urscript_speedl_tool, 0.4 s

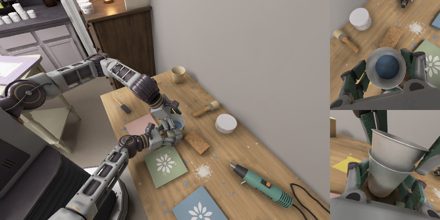R 30 631 374, 85 26 46, 48 -2 -88, 80. L 35 558 376, 51 86 -6, -10 -1 -100, 87. Camera 672, -2 78 63, 100 2 0

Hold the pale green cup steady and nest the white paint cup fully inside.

speedl(in_tool([0.000, 0.000, 0.000, 0.00, 0.00, 0.00]), a=5) # right
rq_move(78) # right
speedl(in_tool([-0.007, 0.001, 0.012, 0.00, 0.00, 0.00]), a=5) # left
rq_move(64) # left
